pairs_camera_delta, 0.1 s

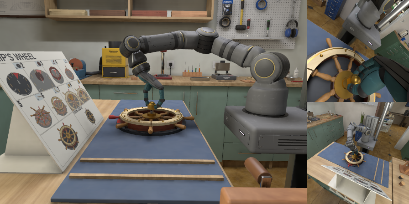R -4 8 827, -13 96 25, 92 22 -34, 23, tips 14 21 104, 18 57 105, 3 57 105. Base. Camera 268, 1 -98 -21

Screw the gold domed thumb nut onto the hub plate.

position x=-1 y=+2 z=+1 rotation rx=-0.8 ry=-0.7 rz=-1.4 grip=-15 thumb thumb_x=+1 thumb_y=+11 thumb_z=-3 index index_x=-1 index_y=-7 index_z=-2 middle middle_x=+0 middle_y=-5 middle_z=-1
